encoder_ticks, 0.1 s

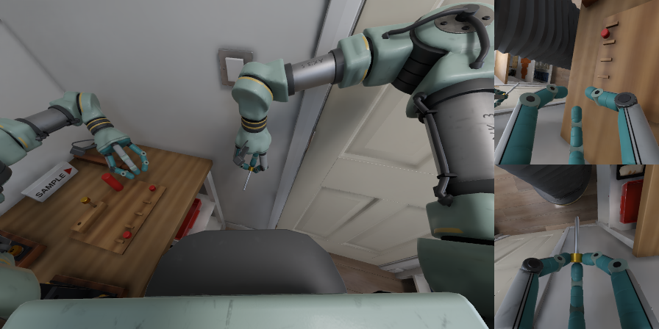R joints 112 16 -108 108 -98 86 -155, 426 -20 158, -1 0 -100, 80 60 -1, 9, tips 0 -18 146, 15 8 146, -2 2 139. L joints 87 54 -98 64 -99 138 66, 434 354 126, -52 -53 -67, -38 84 -37, 32, tips 0 24 146, 21 -12 146, -21 -12 147. Torso joints 381. Base. Camera 103 1 551, 64 -1 -77, -1 -100 0
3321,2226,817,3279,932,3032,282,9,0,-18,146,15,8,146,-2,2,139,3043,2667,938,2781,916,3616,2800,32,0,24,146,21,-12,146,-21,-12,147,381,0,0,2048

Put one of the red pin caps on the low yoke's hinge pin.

3321,2226,817,3279,933,3032,282,0,0,-6,140,5,-6,137,-1,1,139,2954,2641,955,2736,936,3535,2798,32,0,24,146,21,-12,146,-21,-12,147,381,0,0,2048
